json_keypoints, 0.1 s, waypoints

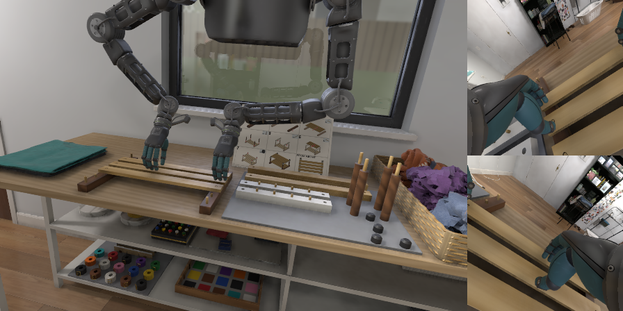R 120 -295 68, 1 0 -100, 100 -1 1, 43, tips 15 18 124, 21 75 125, 4 76 125, -13 77 122. L 123 -63 69, 0 0 -100, -100 2 0, 43, tips 15 -18 124, 21 -76 125, 5 -76 125, -13 -76 122. Base. Camera 989 140 426, -94 -17 -31, -20 98 8
{"right": {"points": [119.6, -294.5, 188.0, 88.8, -294.2, 67.8, 151.8, -294.9, 68.2], "thumb": [14.6, 17.8, 124.2], "index": [21.2, 75.3, 125.0], "middle": [3.7, 76.2, 125.2], "ring": [-12.8, 76.8, 122.0]}, "left": {"points": [122.3, -62.5, 188.8, 91.2, -62.1, 68.6, 154.5, -63.2, 68.9], "thumb": [15.3, -17.5, 124.4], "index": [21.0, -75.8, 125.1], "middle": [4.6, -76.0, 125.1], "ring": [-12.8, -76.3, 122.0]}, "base": [0.0, 0.0, 0.000]}

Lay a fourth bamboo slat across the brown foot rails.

{"right": {"points": [88.6, -223.2, 190.8, 58.9, -222.4, 70.4, 121.2, -222.9, 71.1], "thumb": [14.6, 17.4, 124.2], "index": [21.1, 75.4, 124.9], "middle": [3.7, 75.7, 125.1], "ring": [-12.7, 77.0, 122.0]}, "left": {"points": [92.0, 11.4, 190.2, 60.7, 11.7, 70.0, 124.6, 11.2, 70.3], "thumb": [15.2, -17.7, 124.4], "index": [21.0, -75.6, 125.0], "ring": [-12.7, -75.7, 122.0]}, "base": [-0.1, -0.4, 0.000]}
